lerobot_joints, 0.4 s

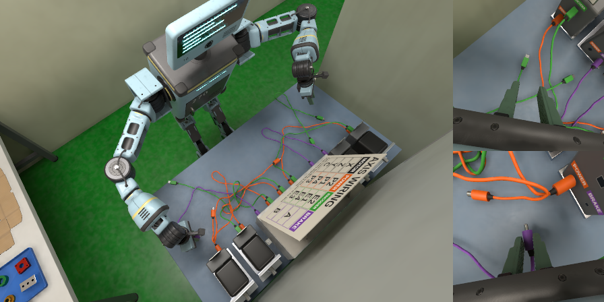R joints 110 59 -100 67 106 -71 -66, 572 -463 74, 9 21 -97, 94 -33 1, 16. L joints 125 73 -102 129 67 -88 91, 448 379 171, 34 24 -91, 58 -82 0, 31. Torso joints 439. Base. Camera 808 -385 1198, -37 23 -90, 64 77 -7
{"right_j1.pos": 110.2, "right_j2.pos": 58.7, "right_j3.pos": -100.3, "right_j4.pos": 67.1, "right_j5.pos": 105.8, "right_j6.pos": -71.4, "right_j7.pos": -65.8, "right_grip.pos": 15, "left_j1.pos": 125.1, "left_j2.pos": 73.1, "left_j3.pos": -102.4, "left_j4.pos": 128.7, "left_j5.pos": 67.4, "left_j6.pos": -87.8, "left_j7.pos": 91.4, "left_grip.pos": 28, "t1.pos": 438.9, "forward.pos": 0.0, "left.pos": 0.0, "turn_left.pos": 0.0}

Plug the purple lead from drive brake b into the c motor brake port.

{"right_j1.pos": 110.8, "right_j2.pos": 58.2, "right_j3.pos": -100.4, "right_j4.pos": 64.7, "right_j5.pos": 104.3, "right_j6.pos": -75.1, "right_j7.pos": -76.3, "right_grip.pos": 8, "left_j1.pos": 125.1, "left_j2.pos": 73.2, "left_j3.pos": -102.5, "left_j4.pos": 128.7, "left_j5.pos": 67.3, "left_j6.pos": -87.7, "left_j7.pos": 91.5, "left_grip.pos": 28, "t1.pos": 439.5, "forward.pos": -0.1, "left.pos": 0.2, "turn_left.pos": 0.0}
